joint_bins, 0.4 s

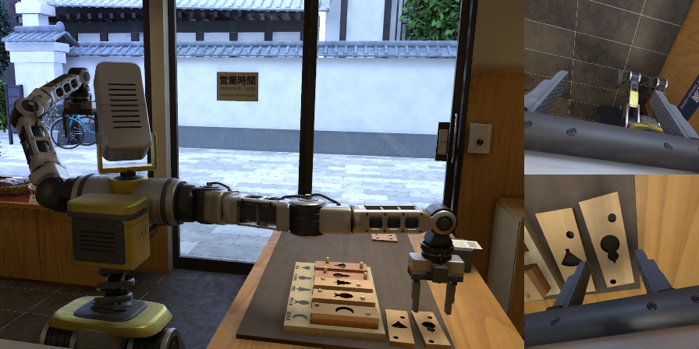R joints 83 117 -85 35 -87 92 -87, -50 -784 914, -1 0 -100, 8 -100 0, 61. L joints -26 142 40 59 130 -113 7, 432 376 1220, 0 0 -100, 0 -100 0, 110. Torso joints 341. Base. Camera -1086 -583 1403, 96 19 -19, 19 -98 2

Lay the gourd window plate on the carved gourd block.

154 128 94 129 131 111 127 142 128 128 128 128 128 128 128 255 128 128 128 128
